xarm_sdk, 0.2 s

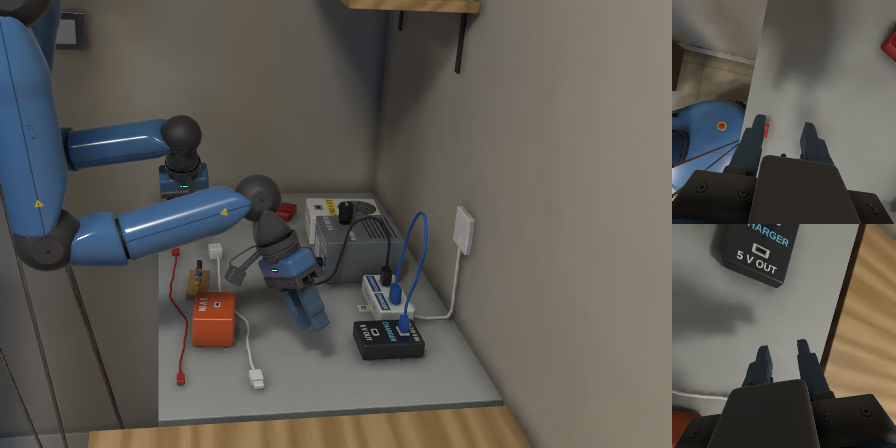R 510 -217 90, 41 -21 -89, 43 -81 39, 32. L 319 249 91, 4 45 -89, 100 2 6, 43. Base. Camera 274 -1398 782, 20 90 -39, 98 -19 7
right.set_servo_cartesian([510.3, -217.3, 90.4, 156.1, -13.9, 33.8])
right.set_gripper_position(285)
left.set_servo_cartesian([318.8, 248.6, 91.3, 176.1, -26.6, 93.1])
left.set_gripper_position(389)
base.move(0.0, 0.0, 0.0)

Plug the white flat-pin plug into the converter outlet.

right.set_servo_cartesian([503.2, -219.1, 86.3, 155.0, -8.3, 38.0])
right.set_gripper_position(349)
left.set_servo_cartesian([323.6, 245.4, 89.1, 176.7, -26.5, 92.8])
base.move(0.2, 0.0, 0.0)
